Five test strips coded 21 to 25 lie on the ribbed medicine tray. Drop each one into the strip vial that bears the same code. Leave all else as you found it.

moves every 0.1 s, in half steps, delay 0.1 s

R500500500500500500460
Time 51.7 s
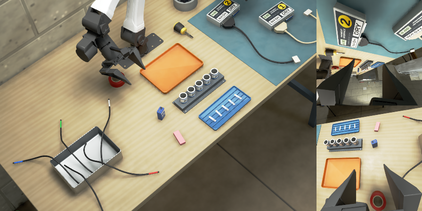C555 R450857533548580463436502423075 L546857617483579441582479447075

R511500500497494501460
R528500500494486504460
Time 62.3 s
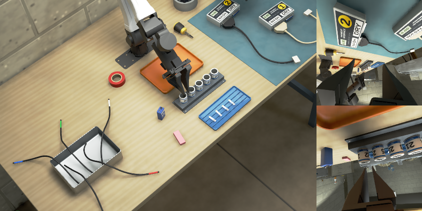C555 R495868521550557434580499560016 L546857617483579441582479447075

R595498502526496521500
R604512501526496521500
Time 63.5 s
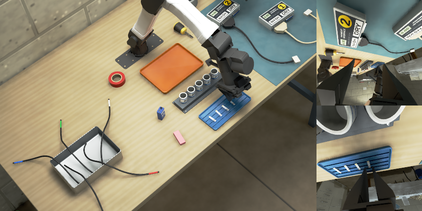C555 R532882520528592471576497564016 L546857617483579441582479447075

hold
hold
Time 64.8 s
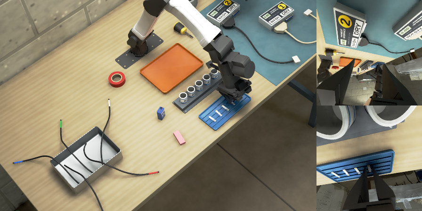C555 R532885520526592472577497564016 L546857617483579441582479447075

R502504501500500500491
hold
R500502500
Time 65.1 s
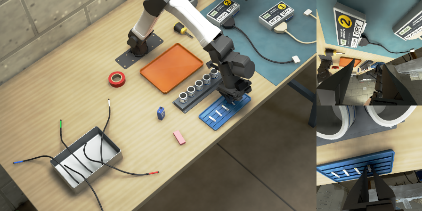C555 R532885520526592472576497564007 L546857617483579441582479447075

hold
hold
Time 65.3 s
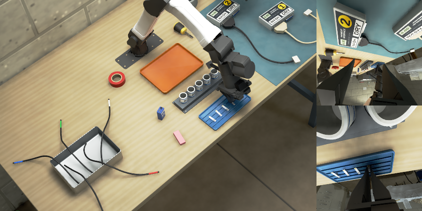C555 R532885520526592472576497564006 L546857617483579441582479447075

R500502500502500501497
hold
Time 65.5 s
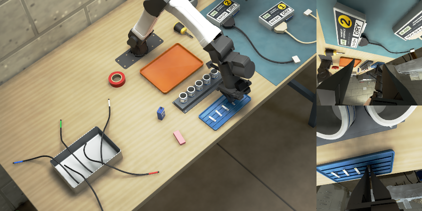C555 R532885520526592472576497564006 L546857617483579441582479447075

hold
R499502502500500500507
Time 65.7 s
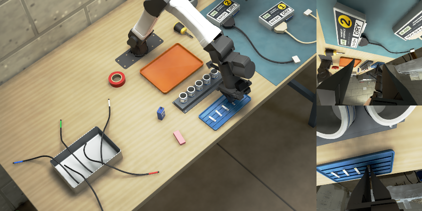C555 R532885519526592473576497564006 L546857617483579441582479447075

hold
hold
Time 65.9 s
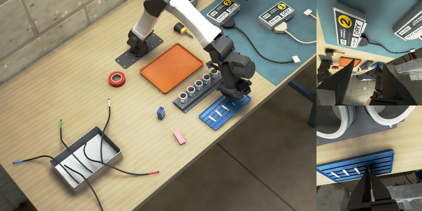C555 R532885520526592472576497564006 L546857617483579441582479447075

R499484502494498493500
R494464504486496486500
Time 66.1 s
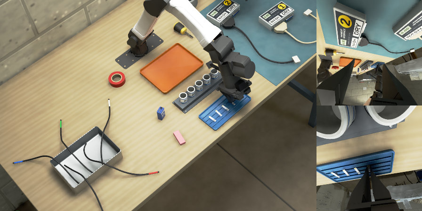C555 R532885519526592472576497564006 L546857617483579441582479447075

R482444508479496481500
R471434515476496478500
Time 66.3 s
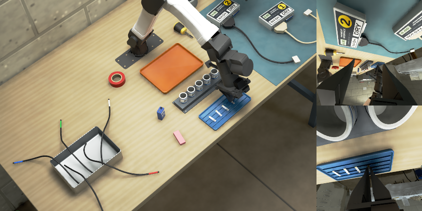C555 R532882520530590469576497565006 L546857617483579441582479447075

R457434524474496477500
R446442531474496477500
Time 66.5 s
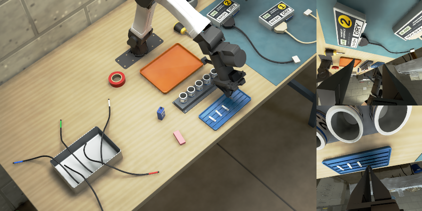C555 R529876521536586463575497566006 L546857617483579441582479447075

R436454533475496480500
R433462535475496480500
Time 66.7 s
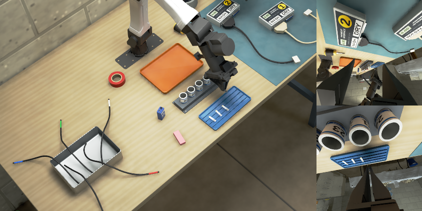C555 R525870524543579457574496567006 L546857617483579441582479447075

R431472536475496480500
R433484535476496478500
